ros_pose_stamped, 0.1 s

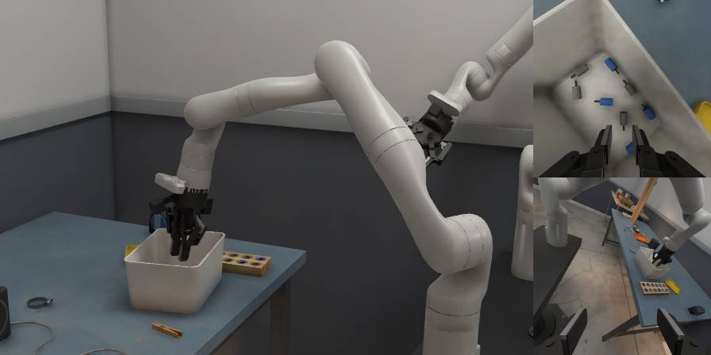R 338 -152 266, 26 82 -52, 91 -3 41, 85. L 693 277 95, 14 14 -98, 94 -33 9, 27. Camera -286 1543 680, 50 -83 -26, -86 -52 1
right_pose: {position: {x: 0.3379, y: -0.1523, z: 0.2656}, orientation: {x: -0.554, y: -0.671, z: -0.457, w: 0.182}}
right_gripper: {position: 0.0853}
left_pose: {position: {x: 0.6934, y: 0.2770, z: 0.0952}, orientation: {x: -0.811, y: -0.577, z: -0.099, w: 0.014}}
left_gripper: {position: 0.0274}

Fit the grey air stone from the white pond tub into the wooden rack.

right_pose: {position: {x: 0.3378, y: -0.1521, z: 0.2657}, orientation: {x: -0.554, y: -0.671, z: -0.457, w: 0.183}}
left_pose: {position: {x: 0.6954, y: 0.2781, z: 0.0922}, orientation: {x: -0.811, y: -0.577, z: -0.098, w: 0.013}}
